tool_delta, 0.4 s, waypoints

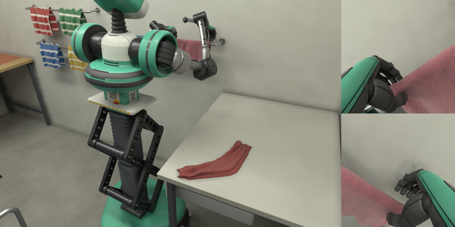R 205 422 1612, 10 98 18, 46 -21 86, 48, tips 15 15 124, 21 78 126, 4 78 125, -13 79 122, -28 81 109. L 3 427 1706, 22 87 44, -41 50 -77, 26, tips 15 -28 124, 21 -68 125, 4 -70 125, -12 -67 122, -27 -68 109. Base. Camera 976, -2 50 87, 100 4 0

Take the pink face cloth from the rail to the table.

R500500500500500500501t500501500i500499500m500500500r500499500l500500500 L500500500500500500481t500491498i500506499m500505499r500503500l500504500 B500500500
